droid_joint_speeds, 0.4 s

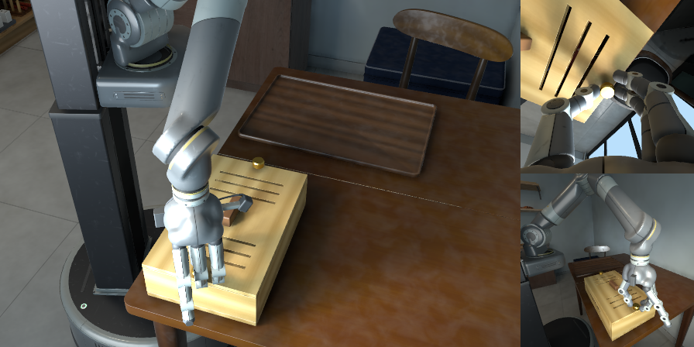R joints 36 46 -48 102 28 60 -44, 232 -527 120, 1 -1 -100, 23 -97 2, 24, tips 0 -24 176, 30 18 177, 0 23 178, -30 108 169. Torso joints 731. Base. Camera 357 -1231 936, -1 77 -64, 100 2 1

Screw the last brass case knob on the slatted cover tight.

[-0.30, 0.33, -0.50, -0.02, 0.33, 0.37, 1.71, 0.94, 0.000, -0.003, 0.000, 0.000, 0.004, 0.000, 0.000, 0.003, 0.000, 0.000, 0.001, -0.002, 0.000, 0.000, 0.000, 0.000]
